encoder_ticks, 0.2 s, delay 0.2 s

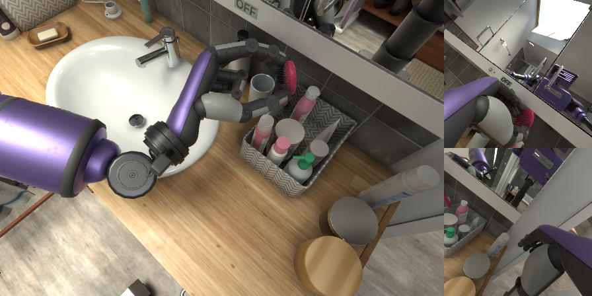R joints 66 31 -57 90 40 -83 46, 919 -247 272, 0 0 -100, 100 0 0, 168, tips 26 -18 216, 37 182 218, 7 183 219, -22 184 213, -49 181 180. L joints 64 35 -95 90 138 63 8, 985 176 276, 79 -61 -10, -60 -73 -31, 40, tips 26 -49 218, 42 -116 220, 11 -114 219, -18 -75 98, -39 -73 89. Torso joints 619. Camera 648 45 660, 34 26 -90, 66 -75 3
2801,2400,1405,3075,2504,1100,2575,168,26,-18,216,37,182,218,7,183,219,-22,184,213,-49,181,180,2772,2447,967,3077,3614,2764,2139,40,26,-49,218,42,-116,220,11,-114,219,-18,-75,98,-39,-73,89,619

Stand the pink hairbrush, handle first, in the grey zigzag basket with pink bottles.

2803,2399,1405,3074,2506,1098,2574,168,26,-18,216,37,182,218,7,183,219,-22,184,213,-49,181,180,2756,2396,982,3038,3634,2824,2133,25,28,-77,210,40,-99,215,11,-101,214,-18,-75,98,-38,-73,89,617
